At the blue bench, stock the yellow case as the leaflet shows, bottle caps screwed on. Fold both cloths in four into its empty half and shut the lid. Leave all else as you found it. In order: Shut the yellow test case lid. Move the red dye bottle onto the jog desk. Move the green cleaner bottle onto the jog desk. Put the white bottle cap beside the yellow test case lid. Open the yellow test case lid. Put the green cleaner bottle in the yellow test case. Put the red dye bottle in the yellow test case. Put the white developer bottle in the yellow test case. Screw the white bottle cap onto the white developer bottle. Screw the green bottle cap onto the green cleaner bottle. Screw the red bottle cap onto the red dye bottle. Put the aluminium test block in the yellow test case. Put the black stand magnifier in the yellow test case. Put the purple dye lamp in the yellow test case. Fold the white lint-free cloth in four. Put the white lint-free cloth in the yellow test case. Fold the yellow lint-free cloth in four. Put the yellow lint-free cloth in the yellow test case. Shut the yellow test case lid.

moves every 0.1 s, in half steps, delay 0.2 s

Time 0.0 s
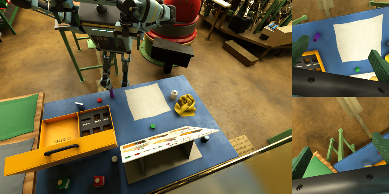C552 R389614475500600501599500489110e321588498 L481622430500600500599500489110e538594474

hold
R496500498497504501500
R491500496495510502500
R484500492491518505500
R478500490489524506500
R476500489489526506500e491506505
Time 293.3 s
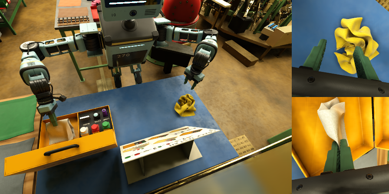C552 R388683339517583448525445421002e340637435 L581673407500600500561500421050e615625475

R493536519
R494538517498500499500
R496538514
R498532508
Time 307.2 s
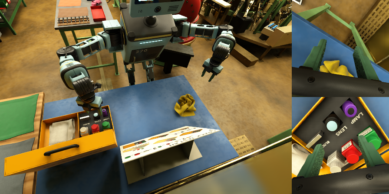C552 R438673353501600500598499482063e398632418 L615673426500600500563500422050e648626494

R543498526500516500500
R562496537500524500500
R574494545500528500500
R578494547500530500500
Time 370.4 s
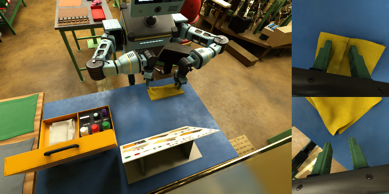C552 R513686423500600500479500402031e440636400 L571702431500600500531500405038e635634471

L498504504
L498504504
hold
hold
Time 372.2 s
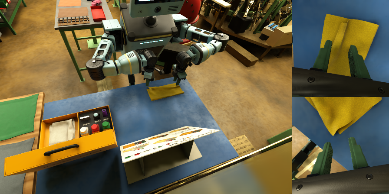C552 R513686423500600500479500402031e440636400 L566689429500600501530501405029e632628467

hold
L497508497
L494516493497498501493e497500497
L493522490
L492524490496500498491
L493526492496500498500
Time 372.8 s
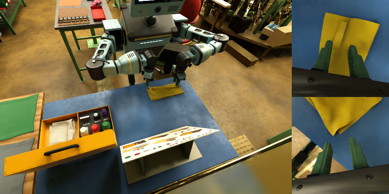C552 R513686423500600500479500402031e440636400 L565692428500600500531500405022e631629466

L493526492
L495528496
L498530499
L500524500
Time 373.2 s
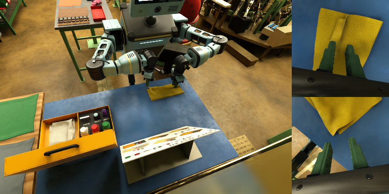C552 R513686423500600500479500402031e440636400 L563697426501600498531498405019e629632464

L500516500
L500508500
hold
hold
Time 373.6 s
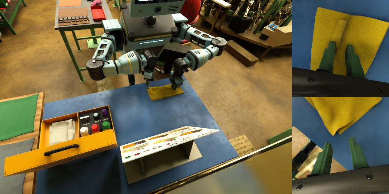C552 R513686423500600500479500402031e440636400 L563702426501600498531498405019e629634464

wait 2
L500502500
L500506500
L500508500
L502510501
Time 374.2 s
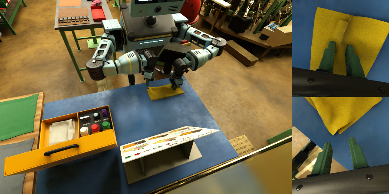C552 R513686423500600500479500402031e440636400 L563702426501600498531498405019e629635464

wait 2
L500508500
L500508500500500500506
L501508503
L499508506500500500508
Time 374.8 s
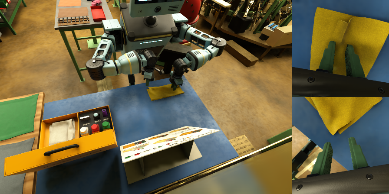C552 R513686423500600500479500402031e440636400 L563702426500600498531498405023e629635464

L498508508
L498506508500500500506
L498506510
L498506510501500498507
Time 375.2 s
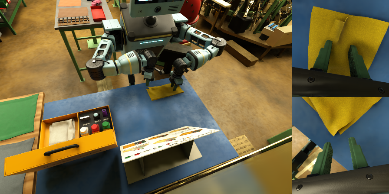C552 R513686423500600500479500402031e440636400 L563702427500600498531498405036e630635464

L498508510
L498508508
L499508506
L500508504500500500500
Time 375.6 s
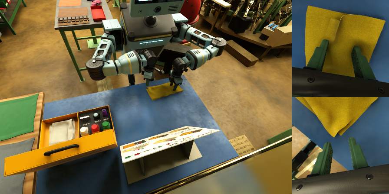C552 R513686423500600500479500402031e440636400 L562702428500600498531498405043e629635464

hold
hold
hold
L500508504502500501500
L500508504504500502500
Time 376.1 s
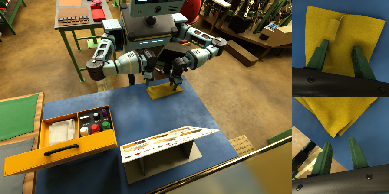C552 R513686423500600500479500402031e440636400 L562702429500600498531498405043e630635464

hold
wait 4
L499508502
L499508502504500500500
hold
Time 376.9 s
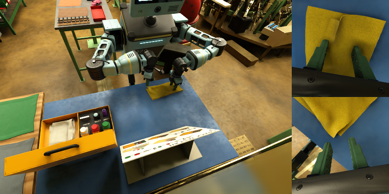C552 R513686423500600500479500402031e440636400 L562702429499600499531500405043e630635464

hold
hold
hold
hold
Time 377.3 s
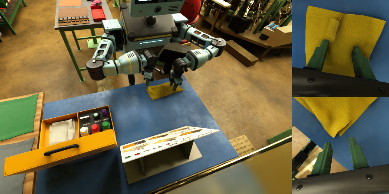C552 R513686423500600500479500402031e440636400 L562703429499600501531501405043e630635464

hold
L500508504502500501506
L499508506
L498508508502500501512
L498508508
L498508508503500499506
L498508510
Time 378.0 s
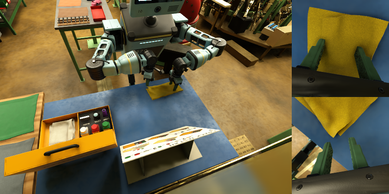C552 R513686423500600500479500402031e440636400 L562702430499600501531501405060e630635464

L498508510502500501506
L497508512
L498508508
L499508506503500499497
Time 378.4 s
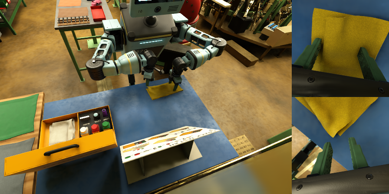C552 R513686423500600500479500402031e440636400 L562703431499600500532500405067e630635465

hold
L498508504504500502490
hold
L500508504504500500509
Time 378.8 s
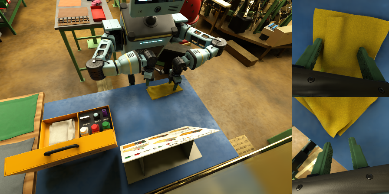C552 R513686423500600500479500402031e440636400 L561703432499600500532500405057e630635464

hold
hold
hold
R503498497500492500500 L502500501502502501500
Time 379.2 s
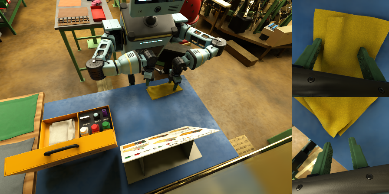C552 R513686423500600500479500402031e440636400 L561703432500600501532501405066e630635464

R504496495500482500506 L502488501
R506494496500472500500 L502476501
R508494497500466500504 L503466503
R510494498500464500500 L508466506500498500500
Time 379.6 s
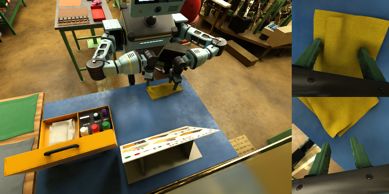C552 R514685422500600500495500400041e440636400 L562699432499600501531501405066e630634465

R510494498499464502503 L514468509500496500500
R511494496499464502500 L519472511500494500500
R512494497500464500505 L520476514500492500500
R514494498500464500500e512492499 L522478515500490500500
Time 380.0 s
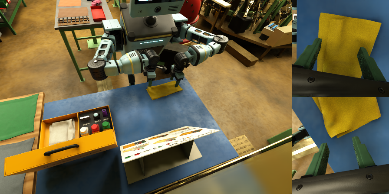C552 R517684421500600500523500403049e443636400 L565692434499600501534501406066e633631468

R516496499500464500504 L524476515501490498500
R521498498500466500500 L526476516501490498500
R524498500500466500503 L524478515500490500500
R526498501500464500500 L524478515500490500500e518484528
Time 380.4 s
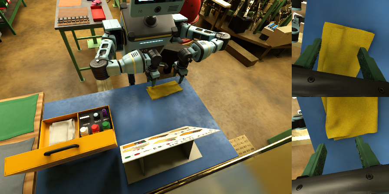C552 R521683421500600500548500413056e446635400 L570687437500600501541501409066e637628473

R524498500500464500504 L524478515500490500500
R524496500500464500500 L523478517500490500500
R524496500500464500504 L524478515500490500500
R524498500500464500500 L524480515502490501500
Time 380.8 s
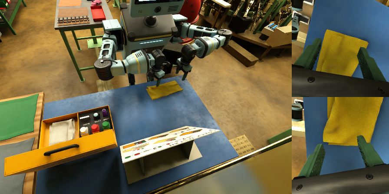C552 R526682421500600500568500427060e452635400 L575683441500600500547500412066e641625480

R524498500500464500503 L523480517502490501500
R524498500500466500500 L525482518501490498500
R524498500500466500500 L527484519501490498500
R524500500500464500500 L528486520500490500500
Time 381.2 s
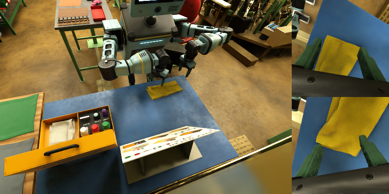C552 R531682421499600500586501448067e457635400 L580678444500600501554501416066e644624486

R524500500500464500503 L528488520500490500500
R522500501498464499500 L528490520500488500500
R522500499498464499500 L528490520500488500500
R522500499500464500500 L528490521500490500500
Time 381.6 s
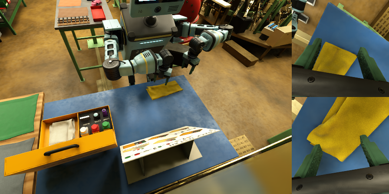C552 R536682421499600500597501474070e462636400 L587675449500600501561501421066e648624495

R522500499500466500500 L528492521500490500500e510494540
R522500501500466500500 L528492520500488500500e508494539
R522500501500464500500 L528490520500488500500e508500539
R522500501500464500500 L528490521502490501500e509510537
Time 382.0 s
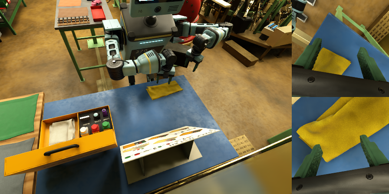C552 R541681421500600500600500501070e467635401 L593673453500600500568501426066e650624504

R522500499500466500500 L528490520500490500500e507510536
R518500499500472500500 L524494515501492498500e506504529
R512500499500480500500 L515496511500494500500
R506500501500490500500 L506498505500496500500
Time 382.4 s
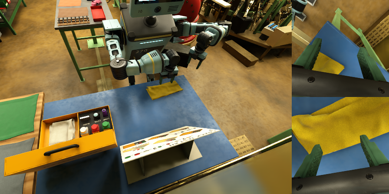C552 R546681421499600500596501528070e471635402 L599671458500600501573501432066e652626511

hold
R500500500
L500500500
R500502500
R500514500501498498500
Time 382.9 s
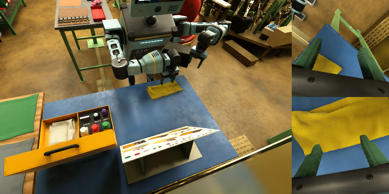C552 R546681421499600500595501530070e472635402 L600671458500600501574501433066e652626513

R499530502
R499544502498496499500
R500552500498496499500
R500556500500496500500
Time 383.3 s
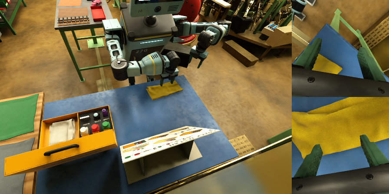C552 R546689421500600500595500533070e472639402 L600671458500600501574501433066e652626513

R499554502500496500500
R501546503
R500532500
R500516500
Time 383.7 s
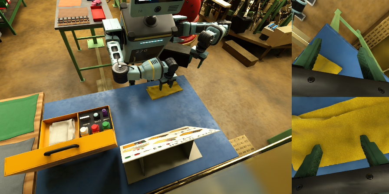C552 R546700422500600500594500534070e471645403 L600671458500600501574501433066e652626513

hold
R500500500
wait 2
R500504500
R500508500
R500510500
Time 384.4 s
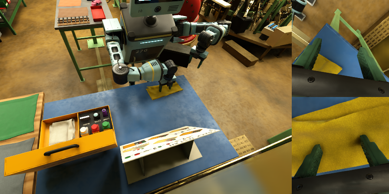C552 R546701422500600500594500534070e471646403 L600671458500600501574501433066e652626513

R500510500
hold
hold
R500510500
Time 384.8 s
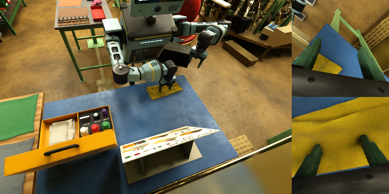C552 R546702422500600500594500534070e472647403 L600671458500600501574501433066e652626513

R500510500501500498490
hold
hold
hold
R500508500501500498492
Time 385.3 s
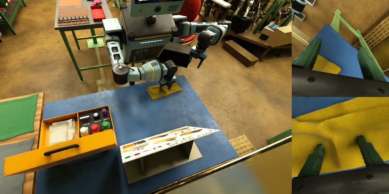C552 R546702422500600500594500534060e472647403 L600671458500600501574501433066e652626513

hold
hold
hold
R500510500501500498490
